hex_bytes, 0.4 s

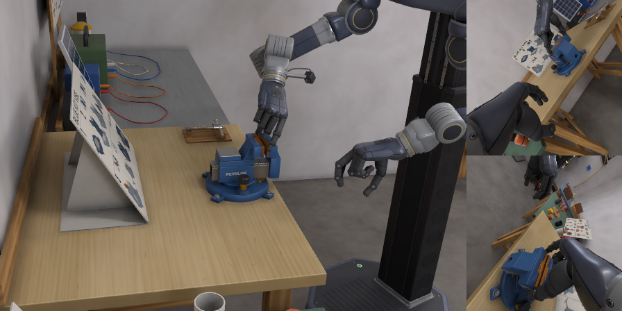R 101 558 1315, -34 94 -7, 23 0 -97, 59, tips 15 -3 125, 16 96 126, 6 45 63, -10 43 56, -22 42 51. L 299 590 1139, -32 94 -11, 94 30 -17, 48, tips 15 -16 124, 23 -79 125, 6 -78 125, -10 -41 66, -22 -39 59. Base. Camera 692, 2 42 91, 100 -4 0

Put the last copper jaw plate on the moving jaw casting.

7F57FF7F68008008005E88077307E77F68E07E88008008008008008008008008008008008008008008007FE800800800800800800800800800800800800800800800800800800
